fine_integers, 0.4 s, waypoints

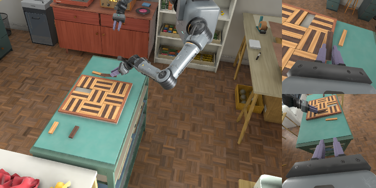R 499 -368 217, 30 76 -57, 93 -36 0, 29. L 559 57 92, 77 -19 -60, -24 -97 0, 22. Base. Camera 611 1545 1234, -13 -73 -67, -99 14 4
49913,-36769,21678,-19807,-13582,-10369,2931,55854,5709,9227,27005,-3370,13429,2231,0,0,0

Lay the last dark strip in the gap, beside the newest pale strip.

49937,-36804,21699,-19808,-13586,-10366,2931,68344,14009,8275,26808,-4719,12558,1638,31,6,2
